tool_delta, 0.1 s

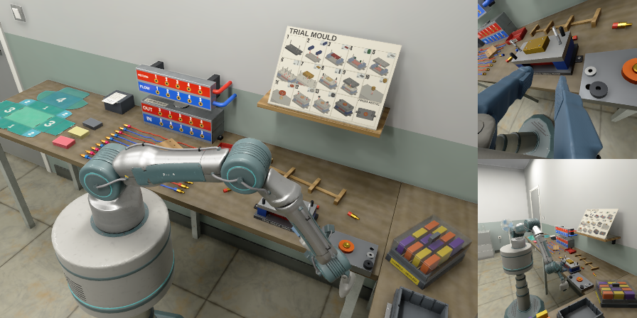R 251 976 872, -9 52 85, 75 59 -29, 42. Camera 1059, 1 60 80, 100 -2 0

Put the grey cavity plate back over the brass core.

R486532481502521527500
